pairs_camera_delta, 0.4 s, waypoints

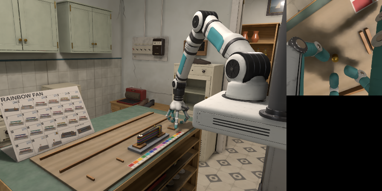R 218 174 1301, -2 98 21, -86 -13 50, 37, tips 0 -27 133, 107 -35 135, 15 22 132, -16 21 133, -113 -36 129. Base. Camera 480, 2 -98 -21

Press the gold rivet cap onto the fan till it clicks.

position x=-1 y=+7 z=+1 grip=-7 thumb thumb_x=+0 thumb_y=+5 thumb_z=+0 index index_x=+6 index_y=-2 index_z=-6 middle middle_x=-2 middle_y=-3 middle_z=+0 ring ring_x=+2 ring_y=-4 ring_z=+0 little little_x=+0 little_y=+0 little_z=+0 | base forward=+0 left=+0 turn_left=+0.0
